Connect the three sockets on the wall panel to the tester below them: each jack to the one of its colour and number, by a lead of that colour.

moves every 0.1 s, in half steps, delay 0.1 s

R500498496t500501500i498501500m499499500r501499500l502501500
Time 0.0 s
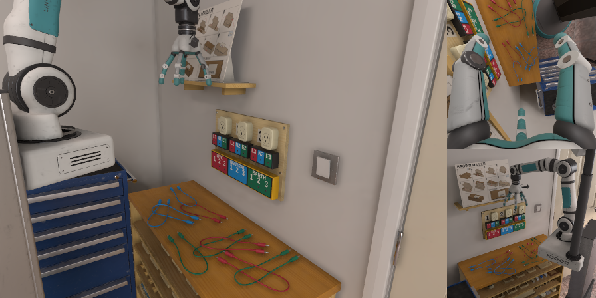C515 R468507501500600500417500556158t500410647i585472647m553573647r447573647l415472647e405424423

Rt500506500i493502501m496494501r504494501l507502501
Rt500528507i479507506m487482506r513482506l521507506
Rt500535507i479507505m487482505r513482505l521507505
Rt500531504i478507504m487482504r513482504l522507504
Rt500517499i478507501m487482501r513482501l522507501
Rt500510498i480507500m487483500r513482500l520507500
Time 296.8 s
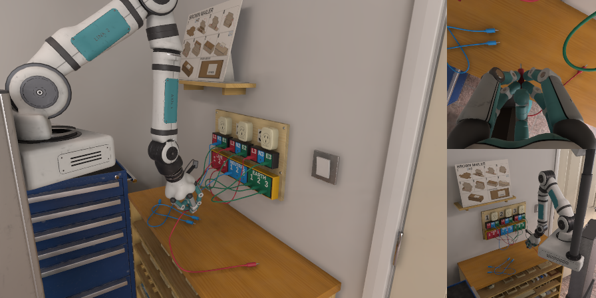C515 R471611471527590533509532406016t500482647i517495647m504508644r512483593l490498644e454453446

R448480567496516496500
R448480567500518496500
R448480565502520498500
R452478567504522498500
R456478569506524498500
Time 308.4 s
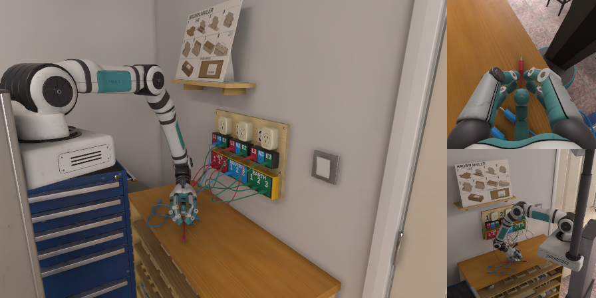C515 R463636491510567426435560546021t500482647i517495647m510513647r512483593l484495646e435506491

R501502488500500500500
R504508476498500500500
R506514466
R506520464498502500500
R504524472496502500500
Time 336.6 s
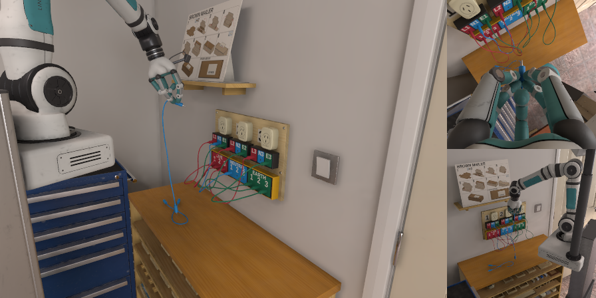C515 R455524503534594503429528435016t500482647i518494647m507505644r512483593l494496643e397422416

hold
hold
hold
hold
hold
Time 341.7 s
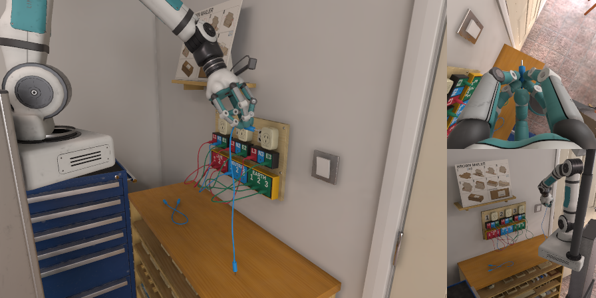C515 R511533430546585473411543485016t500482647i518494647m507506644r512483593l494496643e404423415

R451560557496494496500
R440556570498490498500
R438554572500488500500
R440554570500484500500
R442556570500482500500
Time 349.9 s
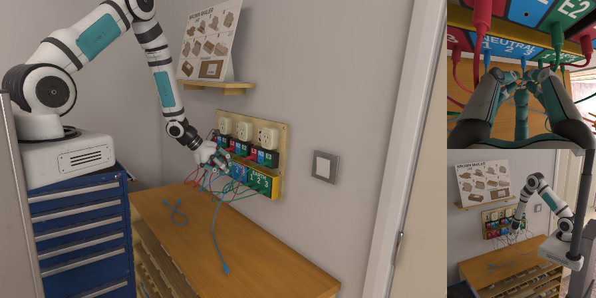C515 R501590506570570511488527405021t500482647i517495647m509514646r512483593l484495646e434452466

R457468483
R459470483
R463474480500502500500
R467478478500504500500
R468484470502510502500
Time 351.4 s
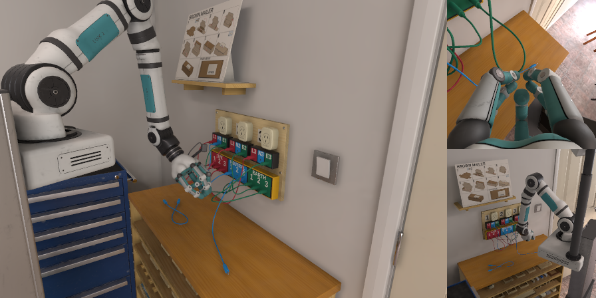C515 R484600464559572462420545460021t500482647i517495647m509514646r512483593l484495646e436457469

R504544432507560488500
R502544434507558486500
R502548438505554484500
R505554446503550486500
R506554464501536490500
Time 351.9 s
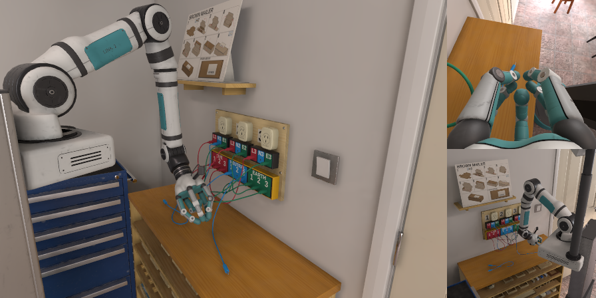C515 R484611447543568441417556505021t500482647i517495647m509514646r512483593l484495646e446468471

R505550480502522494500
R505544492
R506536498500502500500
R510538503
R517542509
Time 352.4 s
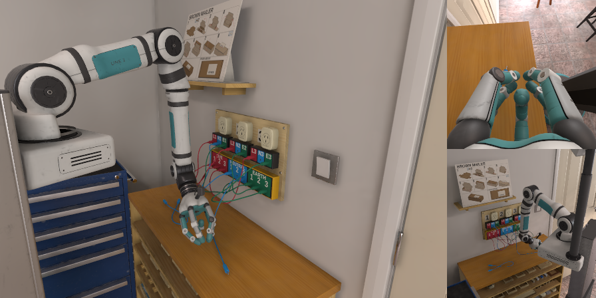C515 R486625442534567434423560521021t500482647i517495647m509514646r512483593l484495646e454482472

R527542516502500500500
R537538522
R537528522
R531516518
R521506513
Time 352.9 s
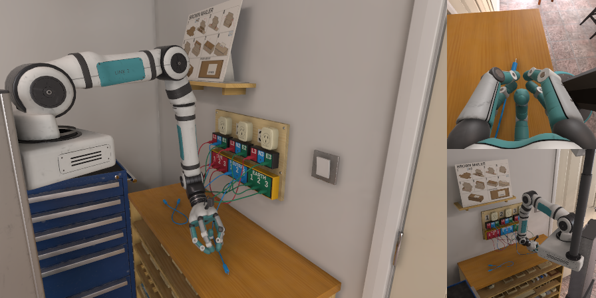C515 R495636448533567434423560522021t500482647i517495647m509514646r512483593l484495646e458495473

R510502507
R504500502
hold
hold
hold
R505502490500500498500
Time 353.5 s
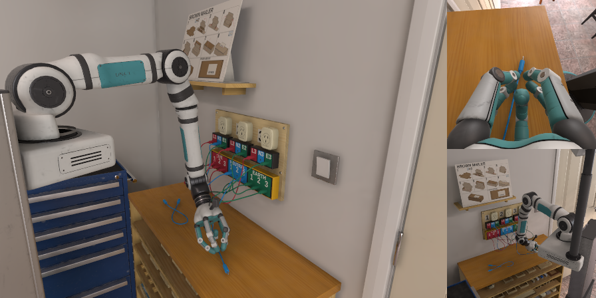C515 R497637449533567434423560522021t500482647i517495647m509514646r512483593l484495646e458496473

R513508479498500498500
R518514471496500498500
R520518467
R514524473498500498500
R507526486
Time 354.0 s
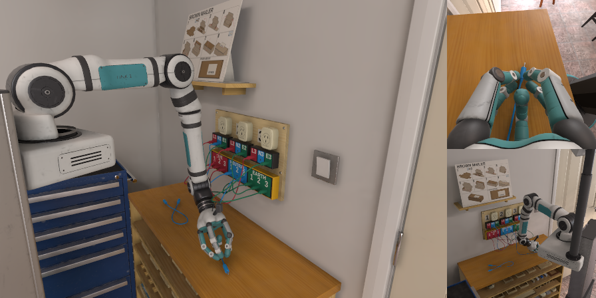C515 R501640444534566433424561521021t500482647i517495647m509514646r512483593l484495646e461499470

R502524494
R500518498
hold
R500504498m499502502l498501502
Rm498504503l497503503
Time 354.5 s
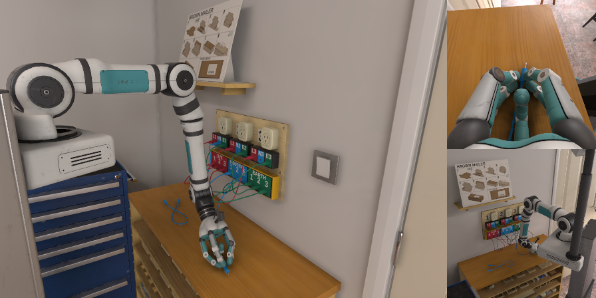C515 R502645442535565432424562520020t500482647i517495647m511511646r512483593l486494646e462505469

Rm497507503l495504504
Rm495510503l492506504
Rm490498499l507508498
Rm485487488l517510488
Rm486488489
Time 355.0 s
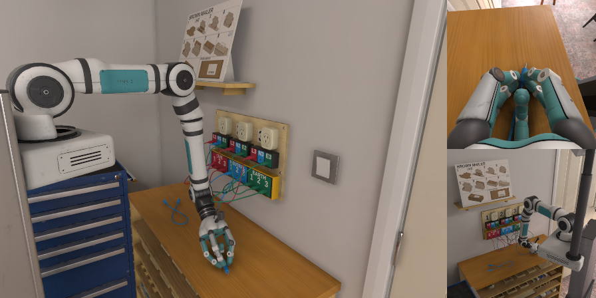C515 R502644442535565432424562520019t500482647i517495647m510511647r512483593l488495647e462505470

Rm491495493l509507493
Rl507507495
Rm490497495l506507495
hold
Rm491496495
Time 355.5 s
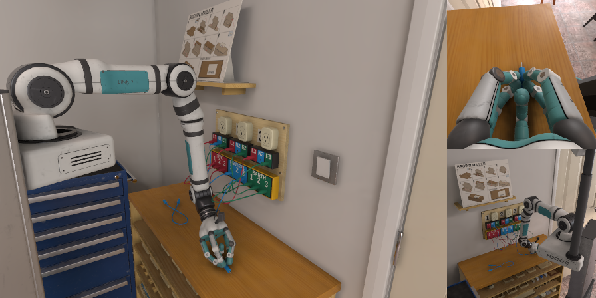C515 R502645442535565432424562520016t500482647i517495647m506507645r512483593l493498644e463505469

R498500498m491497495l506506495
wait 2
R498498498
R498494498
R498492498
R500488498
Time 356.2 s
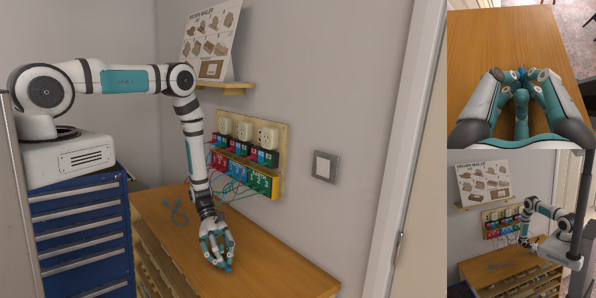C515 R502645442535565432424562520017t500482647i517495647m505509645r512483593l491499644e462504469

R500482498
R500476498
R498472498
R498472500
R498484498
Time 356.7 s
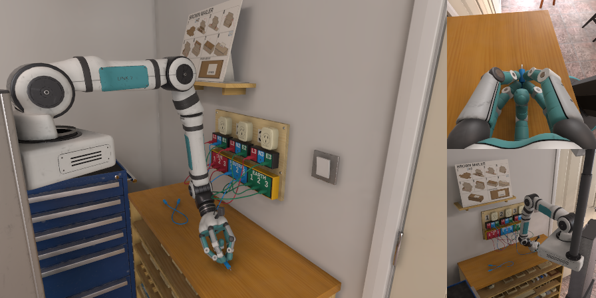C515 R502640442535565432424562520017t500482647i517495647m505509645r512483593l491499644e462500469

R500494498
hold
hold
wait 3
R498500500
hold
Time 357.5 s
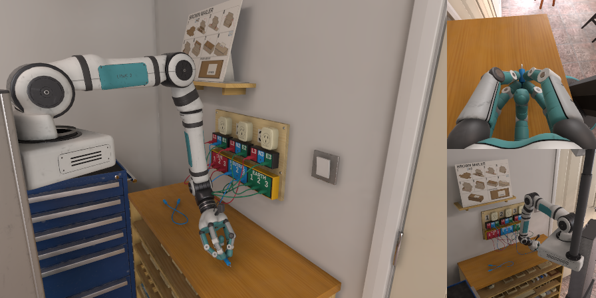C515 R502638442535565432424562520017t500482647i517495647m505509645r512483593l491499644e462498469

hold
hold
R494496494
R487494491
R479490485
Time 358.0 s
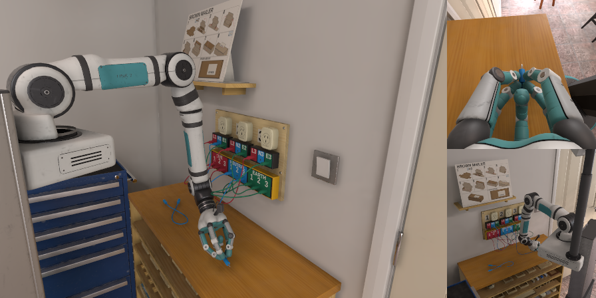C515 R500637442535565432424562520017t500482647i517495647m505509645r512483593l491499644e462497469

R471488480
R462482474
R460474474
R464464476
R473458482
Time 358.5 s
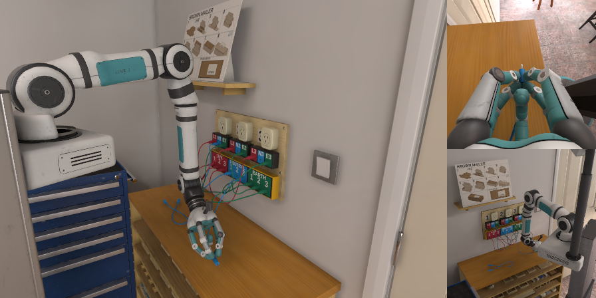C515 R492633436535565432424562520017t500482647i517495647m505509645r512483593l491499644e460492469

R483458489
R492460495
R496458500500496502500
R498452504502492504500
R499444510504488506500
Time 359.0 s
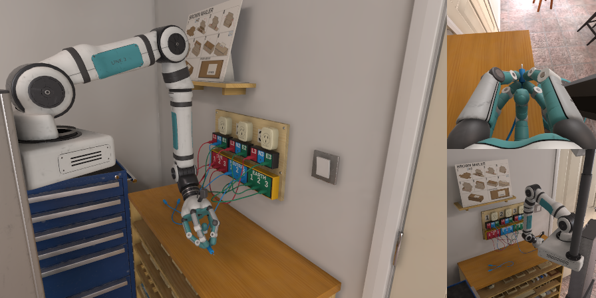C515 R489621435536566434423561519017t500482647i517495647m505509645r512483593l491499644e457480468

R499438518507482510500
R500432526511472511500
R498426532513464513500
R500420538513456513500
R505418542513450509500
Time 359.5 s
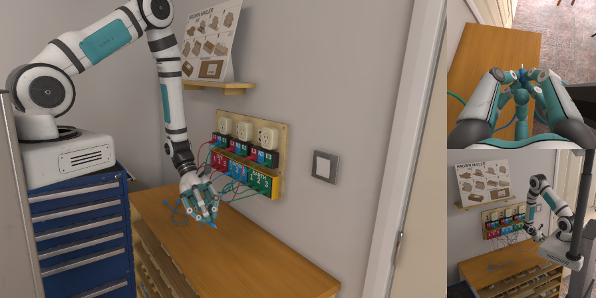C515 R489603443544575450414552503017t500482647i517495647m505509645r512483593l491499644e448459461

R511424543510444503500
R517432543508442498500
R522442539504444494500
R524450537501448492500
R526458532503452490500
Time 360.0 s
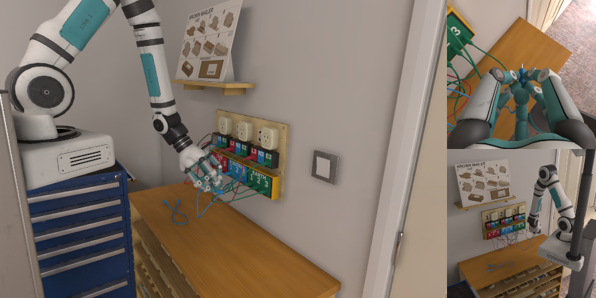C515 R493584456561577483424552462017t500482647i517495647m505509645r512483593l491499644e434439447

R528462530503454488500
R528464528503458488500
R528466528503460488500
R528466528501460488500
R530466530501460488500
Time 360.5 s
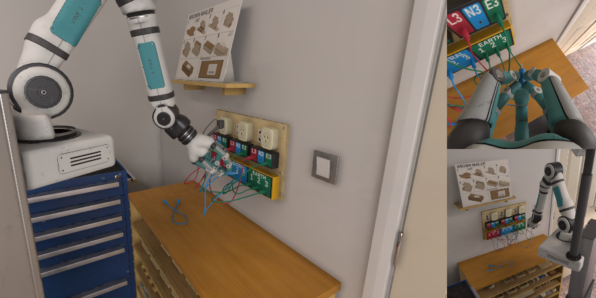C515 R501574465570570512451560437017t500482647i517495647m505509645r512483593l491499644e431434439

R532466530503460488500
R532470530501462488500
R538480536501464488500
R547492539499468490500
R546508533500478494500
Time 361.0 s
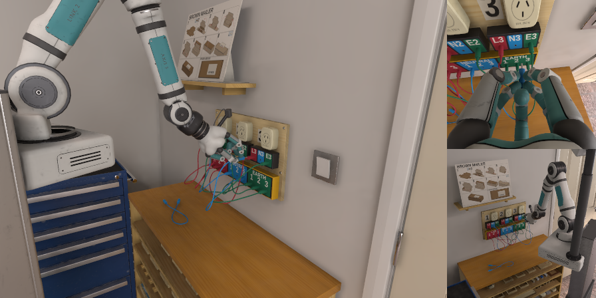C515 R511567476569562538483564425017t500482647i517495647m505509645r512483593l491499644e433434433

R538516526500488496500
R525516516500494498500
R515510509
R508506503
R506504504
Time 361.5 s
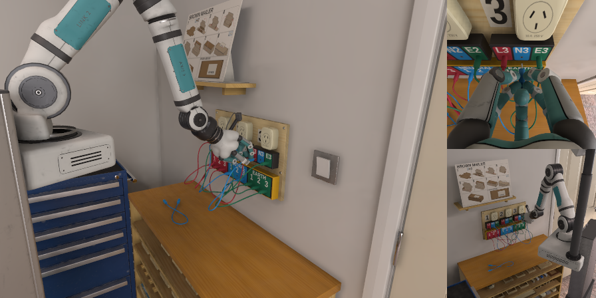C515 R519571482567561543491564424017t500482647i517495647m505509645r512483593l491499644e442439436

R504504504
R504504502
R502502500
hold
hold
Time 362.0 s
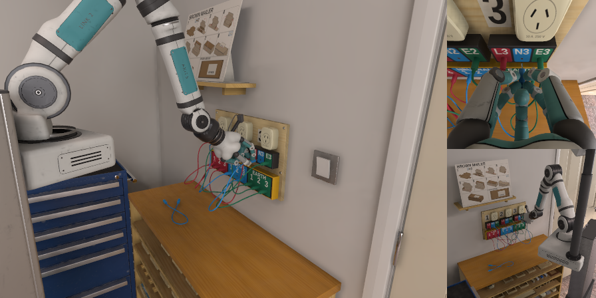C515 R520572483567561543491564424017t500482647i517495647m505509645r512483593l491499644e443440437

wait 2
R502500500500500502500
R506500502
R506500504498500502500
R506498504498500502500
R506498504
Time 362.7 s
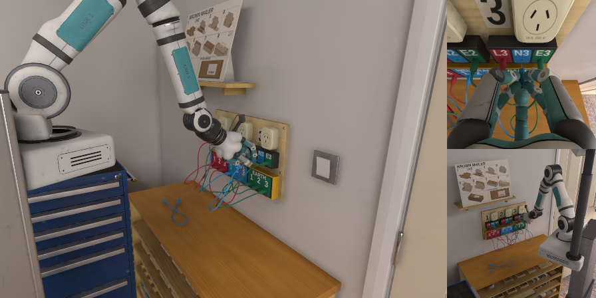C515 R522572484566562543490563423017t500482647i517495647m505509645r512483593l491499644e443441437

R508498503
R508498505
R508496503
R506496502
R506494502
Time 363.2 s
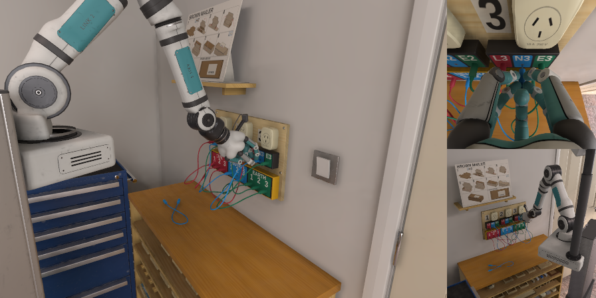C515 R524572485565563542489563423017t500482647i517495647m504510645r512483593l491500644e444441438

hold
hold
hold
R508494503
R514492507
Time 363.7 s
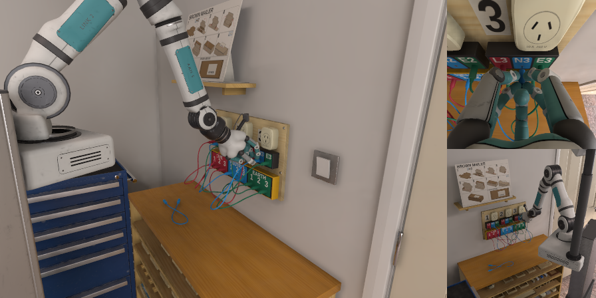C515 R525572486565563542489563423017t500482647i517495647m504511645r512483593l490501644e444441438

R517490509
R517492511
R519490513
R523490513
R527490514
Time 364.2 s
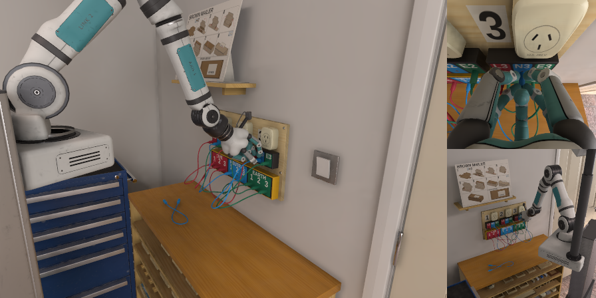C515 R527570487565564542489562423019t500482647i517495647m501514645r512483593l488504645e444441438

R529492516
R525496514
R521498513
R512502507
R504504502
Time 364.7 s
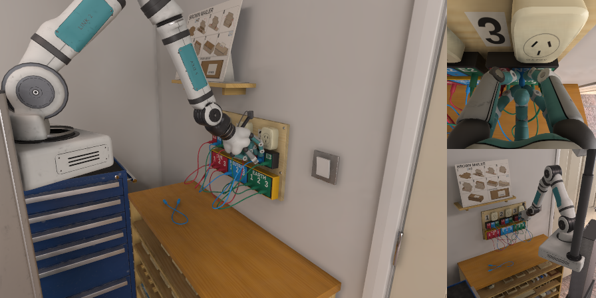C515 R528570488565564542488562423021t500482647i517495647m500516645r512483593l486506645e444442438

R498502496
R494500494
R494498496
Rl510504494
Rl511506493
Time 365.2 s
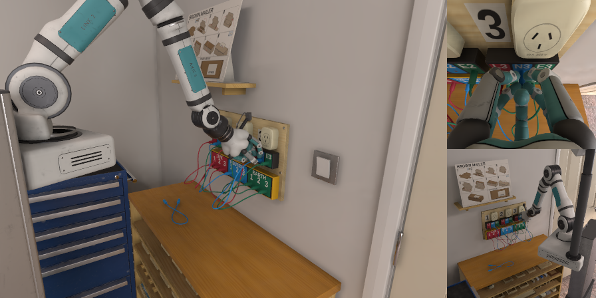C515 R527571487565563542489563423018t500482647i517495647m503512645r512483593l490501644e444442438

Rl512507491
Rm504505500l496499499
Rm505508500l491497501
Rm505508500l491496501
Rm504504501l491495502
Rm502498501l498496501
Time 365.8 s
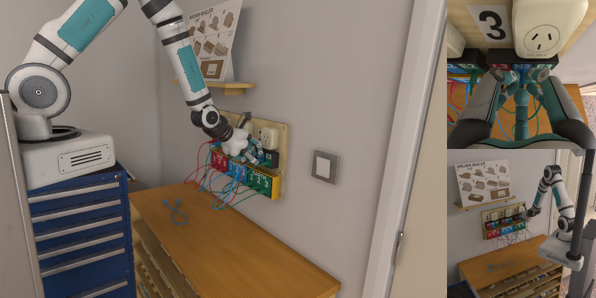C515 R527571487565563542490563423023t500482647i517495647m508519645r512483593l483499645e444441438

Rm501495502l502498502
Rm500495501l503499501
Rl503499501
hold
hold
R496496494
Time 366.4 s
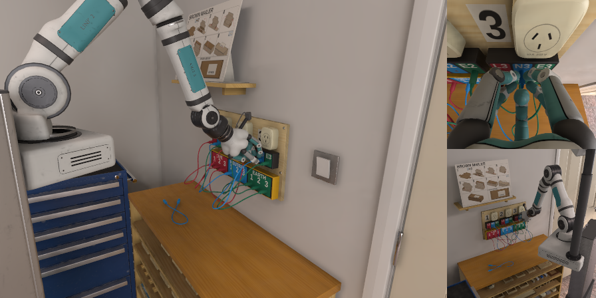C515 R527571487565563542490563423021t500482647i517495647m510514646r512483593l484495647e444441438

R490490493
R483484489
R475480488
R461476486
R449476487500500502500
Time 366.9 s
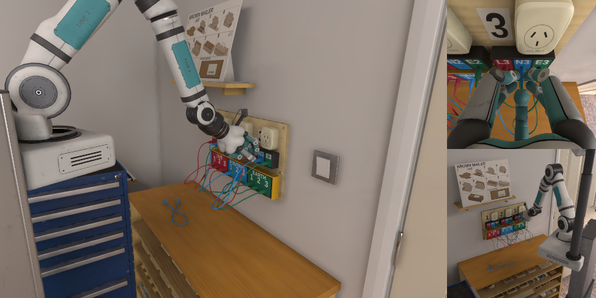C515 R522568485565563542490563423021t500482647i517495647m509514646r512483593l484495647e441439436

R445480491
R448486495
R454490499
R458494503
R446502509500496500500
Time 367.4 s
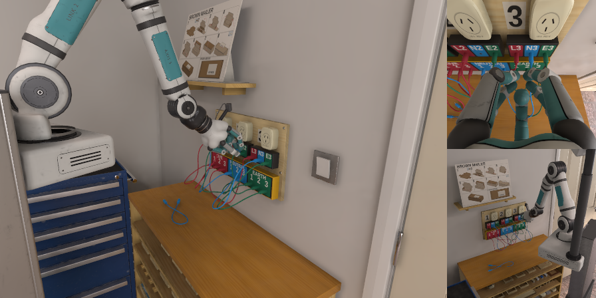C515 R508564483565563542489563423021t500482647i517495647m509514646r512483593l484495647e431433433

R433510516498490500500
R426526533494482500500
R421542547492472502500
R423556557492466504500
R426564563494464504500
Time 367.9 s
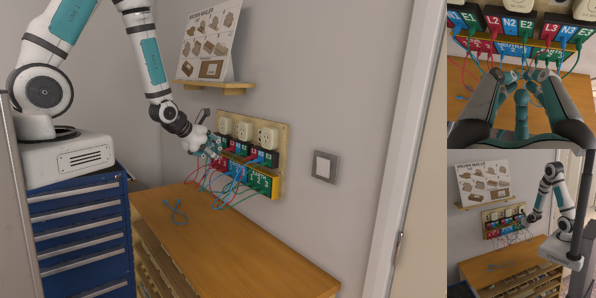C515 R489571492557566549502559419021t500482647i517495647m509514646r512483593l484495647e428433438

R428566565494462504500
R426566565496460504500
R426566563498462502500
R426566563500462502500
R426566565500462504500
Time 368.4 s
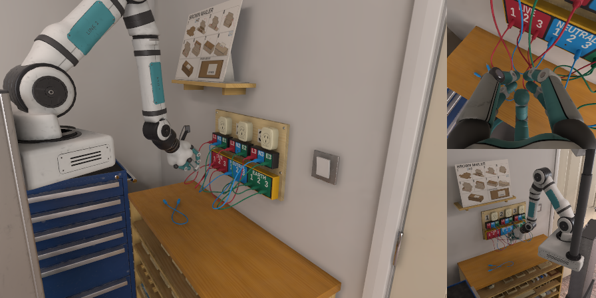C515 R468590511535570562529556422021t500482647i517495647m509514646r512483593l484495647e434444456

R428566565502462504500
R428566565504462504500
R430566561504464504500
R439566554504468502500
R453566545506474502500
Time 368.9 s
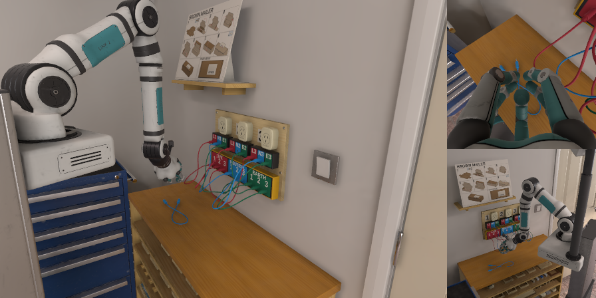C515 R447608529510569572552558437021t500482647i517495647m509514646r512483593l484495647e435462474

R470560530504484502500
R487552515502490502500
R496542506
R502536502
R508538503502500500500
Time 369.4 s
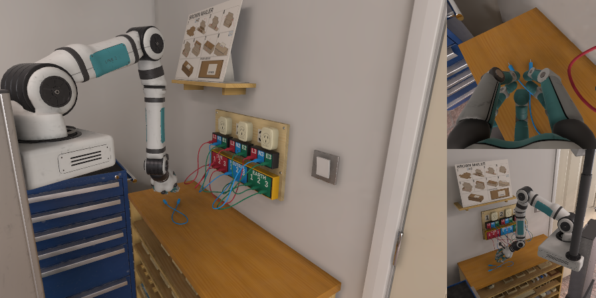C515 R441624536501568574558560445021t500482647i517495647m509514646r512483593l484495647e437479483

R512542505
R521542509
R527536512
R525526510
R519514509
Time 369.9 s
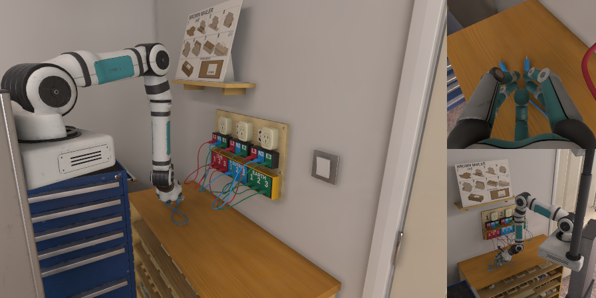C515 R446635539501567574558560445021t500482647i517495647m509514646r512483593l484495647e441490485

R514508505
R510504503
hold
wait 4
R502496498
hold
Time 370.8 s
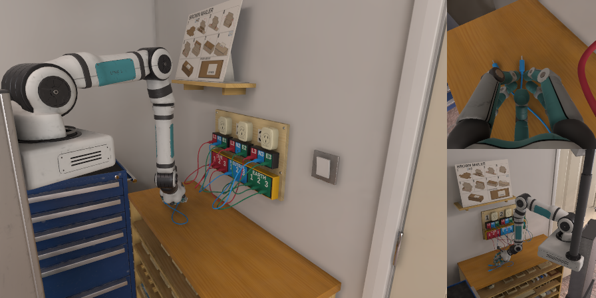C515 R448637541501567574558560445021t500482647i517495647m509514646r512483593l484495647e442493485

hold
hold
R501502508502500500500
R501506520
R502512530504500500500
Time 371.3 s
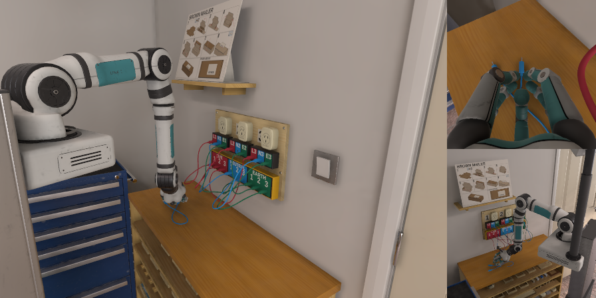C515 R449637542501566575558560445021t500482647i517495647m509514646r512483593l484495647e442494485

R502518534
R502522526502500500500
R501526512502500500500
R500522502
R500516498
